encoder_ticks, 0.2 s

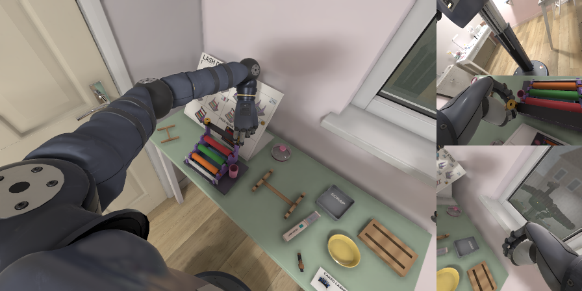R joints 42 86 -55 137 32 -43 59, 469 -270 288, 32 8 -94, 91 25 33, 0, tips 17 45 123, 24 54 125, 6 50 125, -10 42 60, -22 40 54. L joints 70 31 -75 55 103 -106 -124, 539 234 166, -1 1 -100, 87 50 0, 17, tips 14 -30 124, 24 -62 126, 6 -63 125, -10 -42 56, -22 -42 51. Torso joints 798. Base. Head 33 51. Camera 114 41 703, 52 34 -78, 54 -84 0
2527,3022,1421,3611,2410,1554,2718,0,17,45,123,24,54,125,6,50,125,-10,42,60,-22,40,54,2842,2396,1193,2676,3222,841,639,17,14,-30,124,24,-62,126,6,-63,125,-10,-42,56,-22,-42,51,798,0,0,2048,2423,2634

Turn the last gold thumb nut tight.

2527,3022,1421,3612,2409,1553,2719,1,17,46,122,23,52,124,6,48,125,-10,42,60,-21,40,54,2850,2379,1180,2663,3202,814,586,2,15,-41,122,23,-56,124,6,-59,124,-11,-42,56,-21,-42,51,798,0,0,2048,2421,2634
